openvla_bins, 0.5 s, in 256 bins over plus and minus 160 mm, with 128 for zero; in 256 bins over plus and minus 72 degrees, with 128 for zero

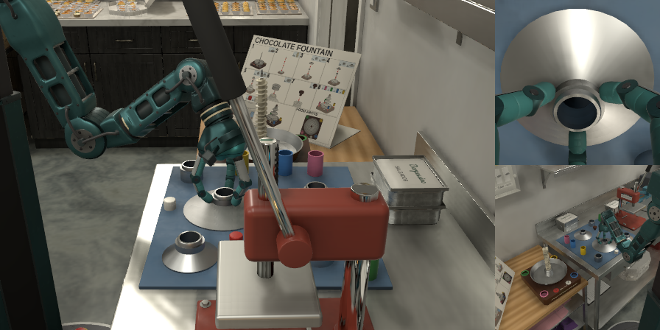R -47 58 1122, 0 90 43, -72 -30 62, 48, tips 0 -32 153, 27 16 153, -29 17 152. Base. Camera 1458, 0 -90 -43

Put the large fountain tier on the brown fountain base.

133 105 126 128 128 128 53 128 134 126 120 124 125 137 122 125 128 128 128
